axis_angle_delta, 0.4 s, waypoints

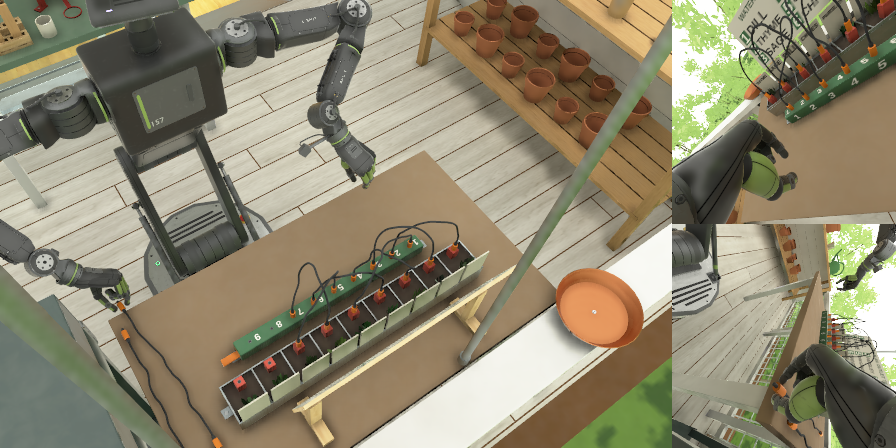R 325 -335 810, 58 -2 -81, 2 100 -1, 7, tips 15 31 124, 15 63 126, 6 43 70, -10 40 64, -22 40 57. L 404 359 921, 7 15 -99, -96 -25 -11, 12, tips 15 -27 124, 15 -66 126, 7 -43 74, -10 -40 66, -22 -39 60. Base. Camera 1132 -247 2206, -43 31 -85, 56 83 3

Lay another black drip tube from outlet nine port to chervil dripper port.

right position: 0.0 0.0 0.0; gripper: 0.2; thumb: -0.1 0.4 0.1; index: 0.0 -0.5 0.0; middle: 0.0 0.1 0.4; ring: 0.0 0.0 0.2; little: 0.1 0.0 0.2
left gripper: 1.3; thumb: 0.0 0.0 0.0; index: 0.0 0.0 0.0; middle: 0.0 0.0 0.0; ring: 0.0 0.0 0.0; little: 0.1 0.0 0.0
